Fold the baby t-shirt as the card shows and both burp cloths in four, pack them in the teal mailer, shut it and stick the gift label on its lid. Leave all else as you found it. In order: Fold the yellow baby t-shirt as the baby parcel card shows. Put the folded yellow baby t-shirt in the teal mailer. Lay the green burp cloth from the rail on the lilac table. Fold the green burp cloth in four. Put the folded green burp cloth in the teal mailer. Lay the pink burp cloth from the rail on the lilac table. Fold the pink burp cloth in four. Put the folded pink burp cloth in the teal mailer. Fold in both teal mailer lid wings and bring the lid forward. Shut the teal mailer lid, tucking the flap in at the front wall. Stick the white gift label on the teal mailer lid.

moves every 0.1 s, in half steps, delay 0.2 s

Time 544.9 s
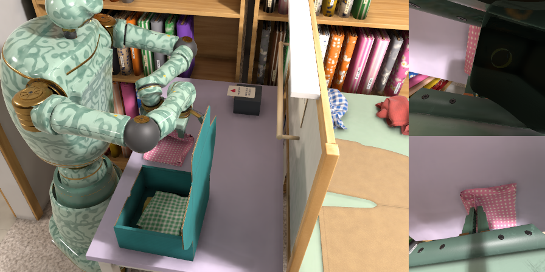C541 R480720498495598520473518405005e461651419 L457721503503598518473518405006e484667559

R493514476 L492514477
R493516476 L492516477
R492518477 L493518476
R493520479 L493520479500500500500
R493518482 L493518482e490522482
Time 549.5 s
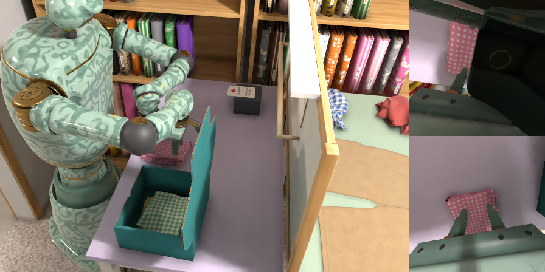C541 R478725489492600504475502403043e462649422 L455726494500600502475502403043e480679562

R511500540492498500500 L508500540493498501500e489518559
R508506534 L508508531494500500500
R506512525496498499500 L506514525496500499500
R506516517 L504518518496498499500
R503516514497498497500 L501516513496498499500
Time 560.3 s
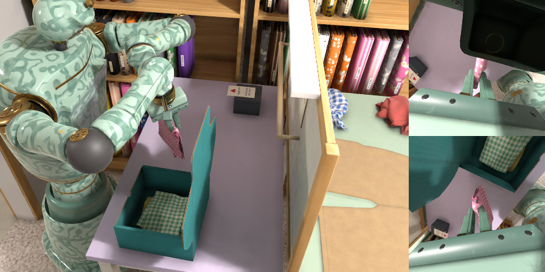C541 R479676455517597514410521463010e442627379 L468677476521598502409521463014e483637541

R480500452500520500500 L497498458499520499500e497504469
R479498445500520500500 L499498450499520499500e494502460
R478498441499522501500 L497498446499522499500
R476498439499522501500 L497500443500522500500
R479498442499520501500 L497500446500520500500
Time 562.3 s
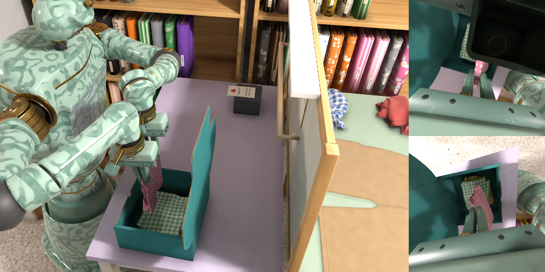C541 R461683407512599505402511518004e405637353 L465683431509599491402511518014e471651504

R486534500501502507500 L489536500501502507500
R484534501501502507500 L487534501501500507500
R484536501501500507500 L486534503501500507500
R486534503501500507500 L486534503501500507500
R489526503501500507500 L489528503501500507500e497530500
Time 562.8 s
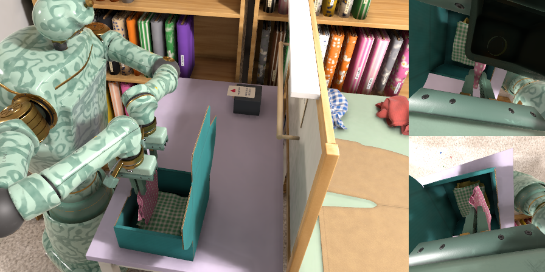C541 R458692407506600506402504521004e404641352 L462693430503600492402504520014e470658503

R492518503e499498499 L492518503
Re501498501 L496508501500500503500
R497500500
hold
hold
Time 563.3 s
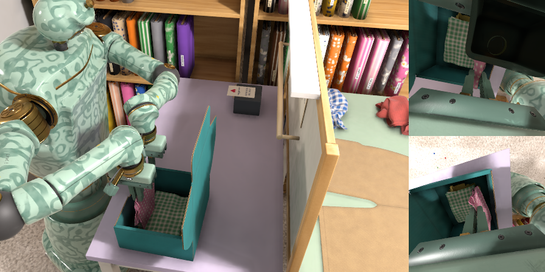C541 R456697407502600507402500521004e404642352 L459698430499600493402500521014e470662503

hold
hold
R499500501
L500498503
hold
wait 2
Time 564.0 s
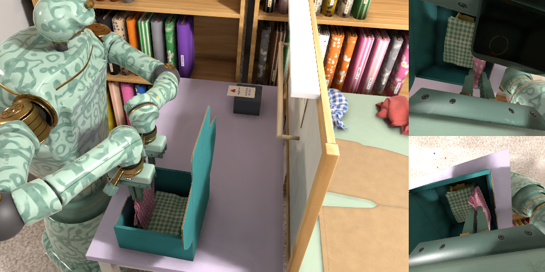C541 R456697407502600507402500521004e404642352 L460698430498600493402500521014e470662504

hold
hold
R500504500 L499504501
R503510500501500501500 L500512500
R506516500 L503518500
R506520500 L506520500
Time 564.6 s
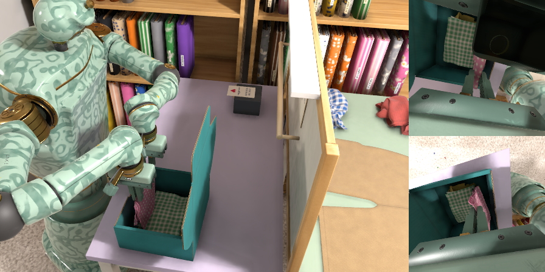C541 R456698407502600507402500521004e404643352 L460699430498600493402500521014e470663504

R507520499 L510522499
R511520497 L513522499
R517520497 L516520499
R520522497 L520520497
R521524496499500499500 L523522497500500497500
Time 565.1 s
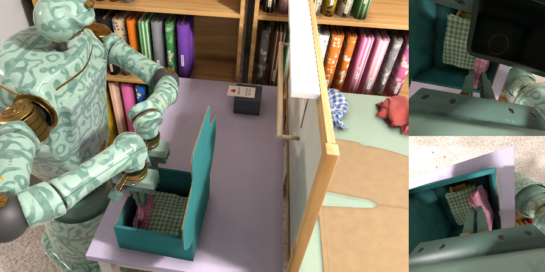C541 R458703407501600507402499521004e406644352 L462704430498600493402500521014e469667504

R523526494497500497500 L524524496
R525526494499500496500 L525528497500500494500
R527526496500500494500 L527528496499500493500
R527526496499500493500 L527526496499500493500
R527524496497500492500 L528524497499500493500
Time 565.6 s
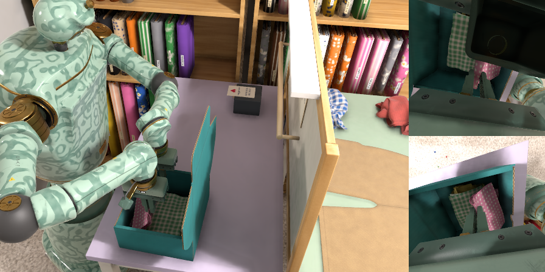C541 R465710406503600507402501521004e410647354 L468711429501600493402502521014e468671504

R527524496497500492500 L527524496499500493500
R525522494499500493500 L527524496499498493500
R527522496499500493500 L527522496497498492500
R527520496497500492500e510504504 L528520497497500492500
R524516496497500492500e511498506 L525516497497500492500
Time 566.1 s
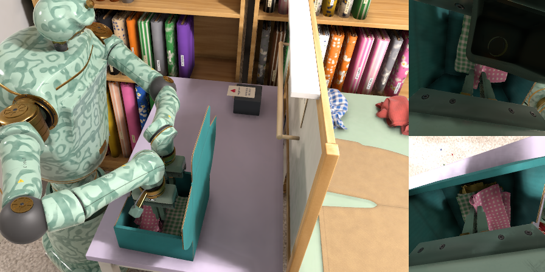C541 R472717404509599505402508520004e414649355 L476718427507599492402508520014e466675503

R518512496499500493500e506500503 L520512497499500493500
R511506497
hold
hold
L500498503
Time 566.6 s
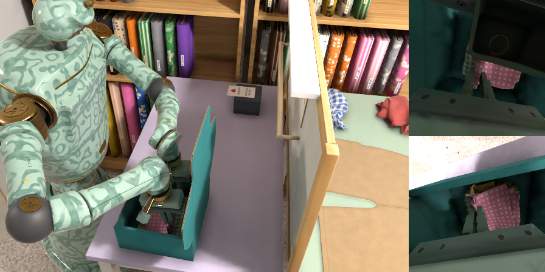C541 R477720404514599504403513520004e415649356 L481721427512599491403514520014e465675503

hold
hold
hold
R501500499499500493514 L506498500499500496510
R506500497497500489521 L510498499497500492512
R508498497497500489500 L510498499497500489500
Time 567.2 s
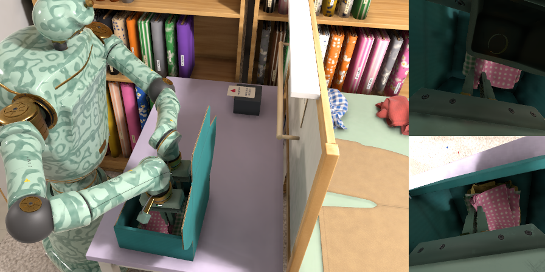C541 R477720404516599504403515520018e415650355 L481721427513599490403515520024e466675504

R511496500497500489508 L510496499497500489508
R511496500499500487500 L510496499497500489500
R510494499499500487508 L510494499497500489507
R507492499497500489500 L507492499497500489500
R506490500497500492500 L506490500499500490500
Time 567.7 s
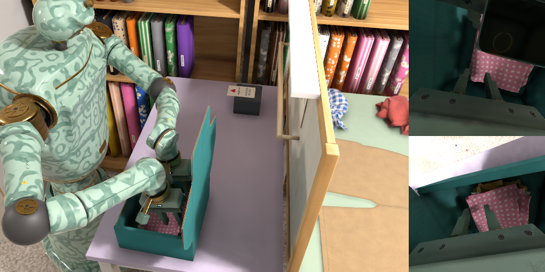C541 R480719403526596502405525520041e413650355 L484720426523597488405525520041e466676505

R501486501497500494500 L501486501499500493500
R497478500499500496500 L497478500499500496500
R494468500 L494468500
R496464501 L493464501e503490497
R496468501 L496468501
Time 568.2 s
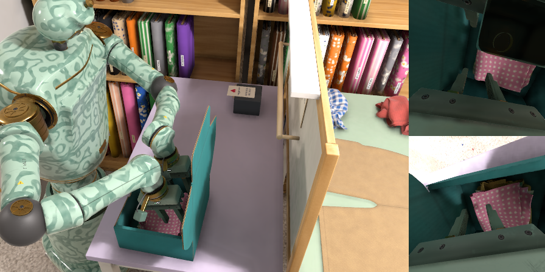C541 R480715403531595500407531519041e411649354 L484716426528595487407530520041e467674505

R496476501500500497500 L496476501500500497500
R496486501
R497496500500500500500 L497496500500500500500
hold
R501500501
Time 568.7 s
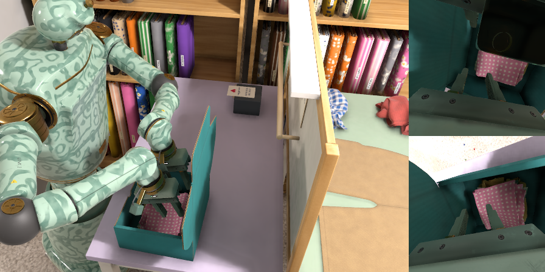C541 R480710403532595500407532520041e410648353 L484711426529595487407531520041e468672505

R499496501500500500496 L499496501
R497490500503500500500 L497490503
R494480500503500500492 L497480503
R493466499504498501500 L496464501499500501500
R492450497506498500496 L494450503499500501497
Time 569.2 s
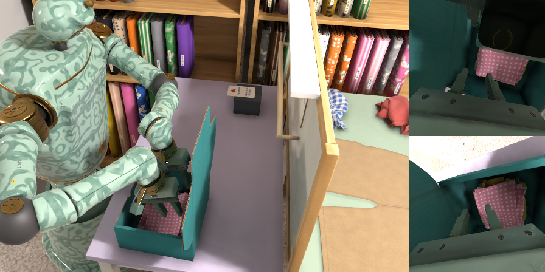C541 R479708403532595502407531520032e409647353 L483709427529595487407531520041e468671505

R489438494507498501500 L493438507
R486432494507498501496 L491430508500502503500
R487430493507498501500 L493426510
R489430491507498501496e479478496 L494424508500500503500
R492432489507498501500e479478496 L496428510500500503500
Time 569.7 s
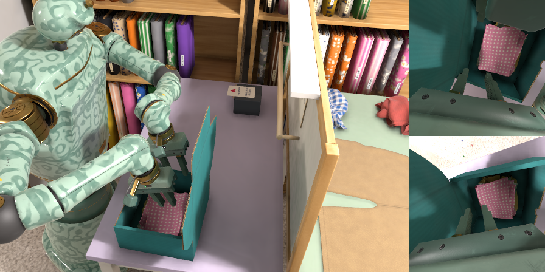C541 R476693401531595508406529520024e403644352 L482693428527595486407529520038e471662505

R493438487507498501496 L497434511499500504497
R493444482510498501500 L500440517497500506500
R494448475513498501496 L503442523497502506500
R496450465514498503500 L508442534496502507500e517470528
R497450455513498504497 L513442544496502507500
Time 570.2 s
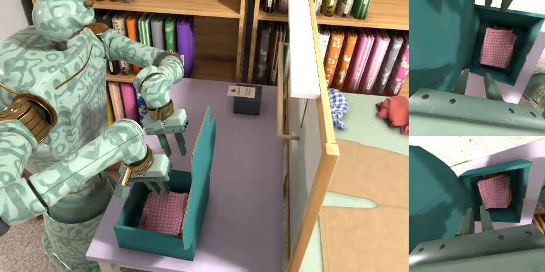C541 R475677397530594516406526520012e398640351 L482676432523596484406526520035e474650508

R497452449513498504500 L517442551496500510500
R497452446514496503500 L518444555496500510497
R499458445514496503500 L520450557496502510500
R500462446514498503492 L521458558497502508500
R503470452514498503500 L524468552496502510500
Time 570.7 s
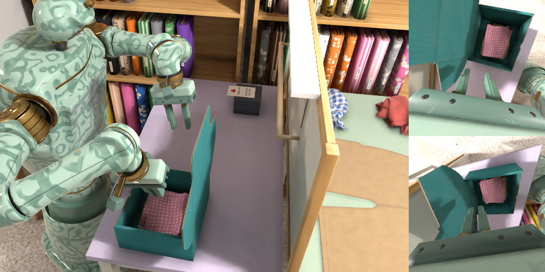C541 R474665384526592529404521520008e394640350 L486662445515597480404519520032e479642520

R504476456513498504500 L524476547496502510500e511500540
R507482462510498504500 L530486538497500511500
R511486466508498503500 L538494533497500514500
R516490468508500503500 L549496530497500514500
R518490468508500503500 L555498527497500514500
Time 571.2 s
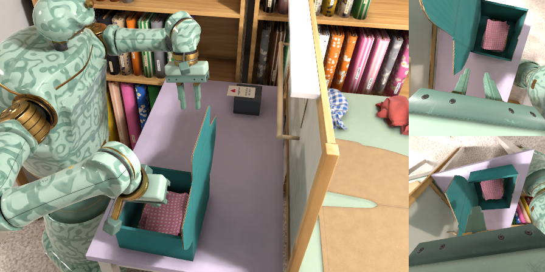C541 R476659372523589540403516520000e396638351 L494657456505597476403510520032e482641530

R523490469508500503500 L551498520497500514500
R524492470508498503500 L545498514497500511500
R523494475508498503500 L534502509500500506500
R518494479507500504500 L525508506
R513494484506500503500 L516510504
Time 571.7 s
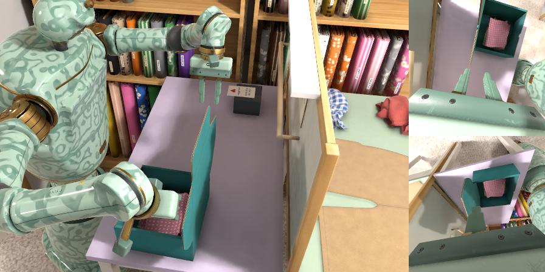C541 R482657364520586548403511520000e404635353 L507657461494597474402500521032e482641530

R509496492504500501500 L511508503
R503498497 L504504501
hold
hold
hold
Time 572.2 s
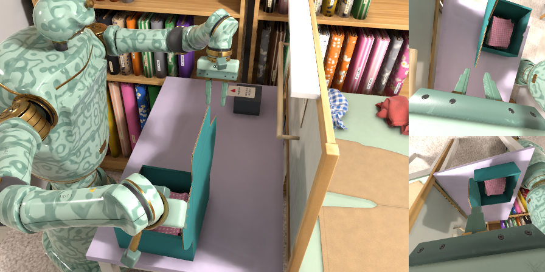C541 R484656362518584551403509520000e408634355 L509659461495597475402500521032e482642530

R510500499503500503500 L499508499500500500497
R520502497503500506500 L499516496
R534506497504500507500 L500528492500502500500e499530490
R541510496504500507500 L499538490
R537512494504500507500 L499546487500502500500
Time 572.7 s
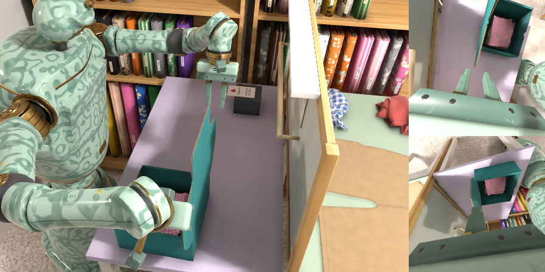C541 R488657362515584552402505521000e414632357 L509662460495597475402500521029e482645529

R528514497504500507500 L499548487500502500497
R516522504 L497546489
R506530508 L497542489
R500540514 L496534490
R501546521501500499500 L497530492499500501495
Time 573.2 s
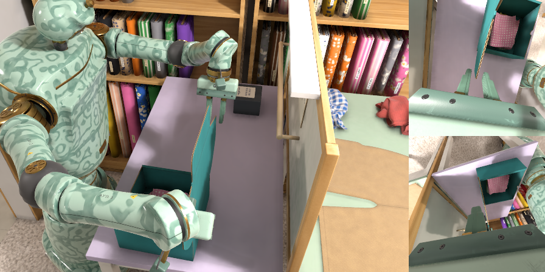C541 R494662362511583555402500520000e424633362 L509674457494597475403500522026e481654527

R501550524 L497528494
R503548523 L499526496500500500497
R501538518 L497520494
R500526511503502500500 L497512497
R500512506 L499506499
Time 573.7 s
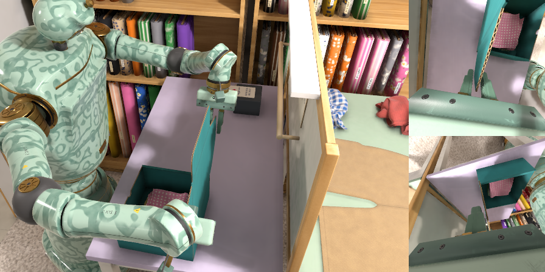C541 R495674367512582556402500520000e420640359 L509681455494597475403499522018e480660526

hold
hold
L499498501500500500495
hold
hold
L497498500500500500496
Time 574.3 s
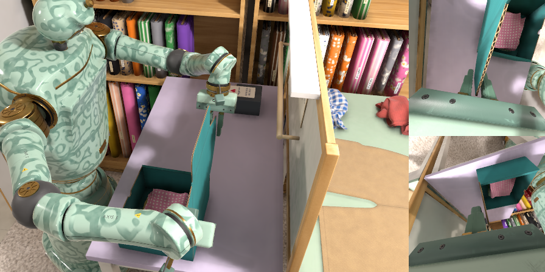C541 R495676368512582556402500521000e420641358 L508682455494597475403499523013e480660526

hold
L499498501500500500497
hold
hold
hold
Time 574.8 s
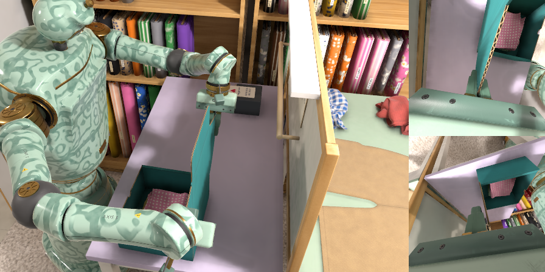C541 R495676368512582556402500521000e420641358 L508682455494597475403499522003e480660526

L499500501500500500497
hold
hold
L500500500500500500505
L497500500
R496500501 L496500501500494500500
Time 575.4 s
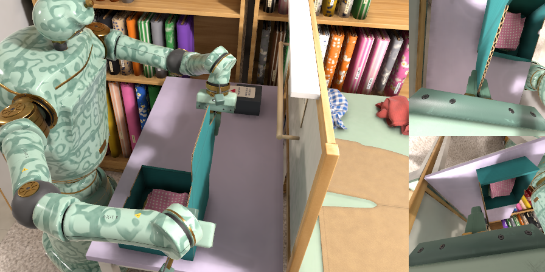C541 R495676368512582556402500521000e420641358 L508682455494597475403499522003e480660526

R490500501499498499500 L493500501500486500500
R483498503e480492491 L487498501501480501500
R480498503e476494490 L484498501501476501500e501506510
R476498504 L482498501501474501500
R475500503 L479500501501472501500
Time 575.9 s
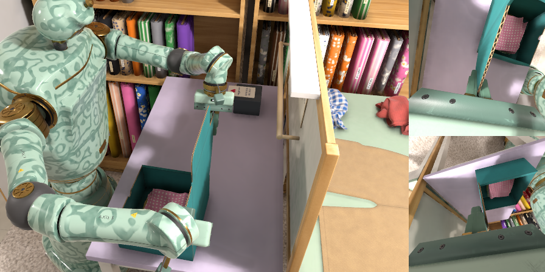C541 R493676368512582556402501520000e417640357 L506682455497597474400499510003e481661528

R477498506 L477498500501468501500
R477498508 L476498499501462501500
R476498510 L476498496501460501500
R476498513 L476498496501460501505
R477498514 L475498494501460501500
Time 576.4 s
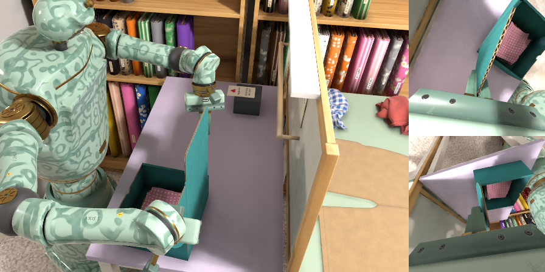C541 R487676370512582556402501520000e410642354 L501682454504597475402499480004e482660532

R479498516 L476498493501460501500e500486497
R480498517 L477498491501460501500
R482498518 L477498489501460501500
R483500520 L479498487500460500500
R483500520 L480498486500460500500
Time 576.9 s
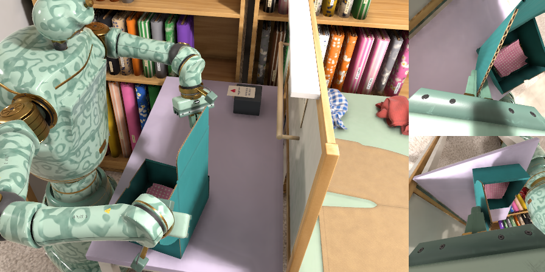C541 R482676373512582556402501521000e404643352 L495682452512597478415499448004e482656531

R486498520 L482498484500460500500
R489498523 L482498482501462501500
R490498524 L483498480500462500500e494476472
R490500524 L483498480500460500500e493478473
R491500523 L486498480500460500500
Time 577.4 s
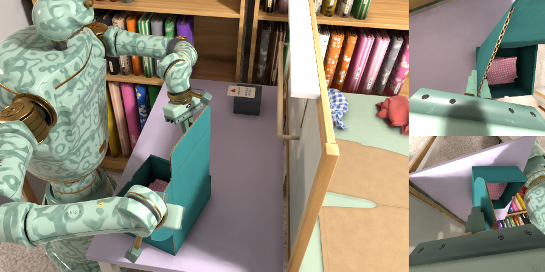C541 R478676379512582556402501520000e400643351 L490682448519597485438500422003e481648526

R493498524 L489498480500462500500
R496498524 L489498480499464501500
R497498523 L490498482497468500500
R500498520 L494498483499470499500
R500498517 L494498483500472500500
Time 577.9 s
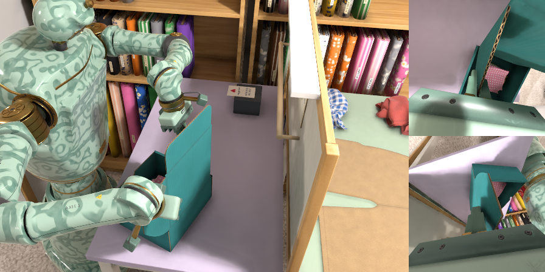C541 R477676384512582556402501520000e399644351 L487682443523597492466500406003e478642519

R500500517 L496498484500476500500
R500500514 L496498487497480500500
R501500513 L496498490497482500500
R501498510 L497498492500486500500
L499498496500492500500
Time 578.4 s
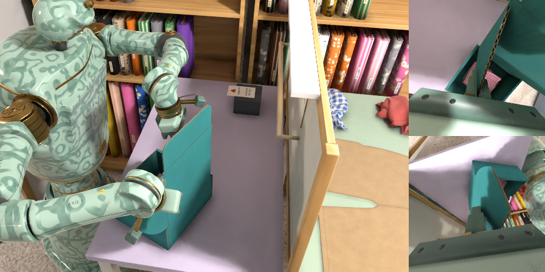C541 R478676388512582556402500520000e400644351 L487682439524597497487500401003e475638513

hold
hold
hold
hold
R496490493496502501510
R494478486493506504500
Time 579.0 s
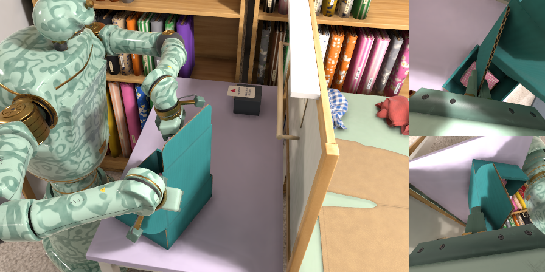C541 R478676389512582556402500520000e400644351 L487682439525597498490501400003e475637512

R492460477490510504500
R490450470489510503505
R487444465487510504500
R487444465486512506505
R489454472484512504500
